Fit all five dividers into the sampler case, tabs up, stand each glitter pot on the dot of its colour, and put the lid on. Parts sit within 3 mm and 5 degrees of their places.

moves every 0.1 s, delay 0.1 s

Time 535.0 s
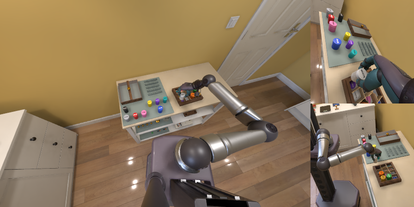C559 R555665374500600499413501550027t515525624i525567625m506567625r490542556l478542551e620615285

R534501518
R521504511
R510507505
R504507502e499508501
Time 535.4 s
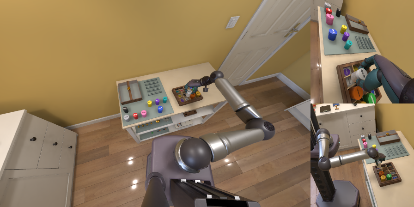C559 R568666382500600499413501549027t515525624i525567625m506567625r490542556l478542551e619616287

R501505500e499507501
R500503499e499505502
Re500501500
hold
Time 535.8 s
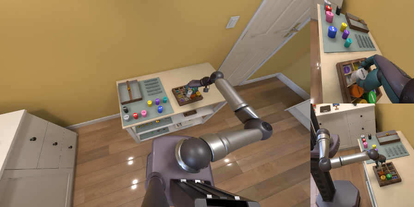C559 R570668382501600498413501549027t515525624i525567625m506567625r490542556l478542551e619618288

hold
hold
R500511500500500501500
R500523501
R500534501
